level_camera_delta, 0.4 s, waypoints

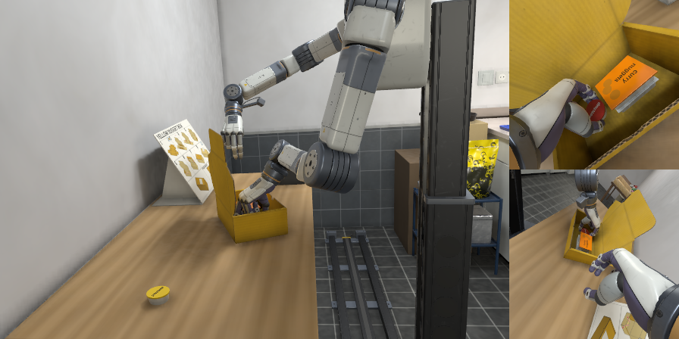R -77 299 1456, 0 100 0, -6 0 -100, 34, tips 15 23 124, 24 72 125, 6 71 125, -10 40 66, -21 39 59. L -35 449 1167, 0 100 0, 99 0 12, 37, tips 15 -20 124, 24 -72 126, 6 -72 125, -10 -42 56, -22 -42 51. Base. Camera 1275, -2 24 97, 100 7 0

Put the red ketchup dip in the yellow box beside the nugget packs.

R500500499500502500501t500500500i500500500m500500500r500500500l500500500 L500505500500500500486t502487498i499507499m500506499r501501500l501501501 B500500500
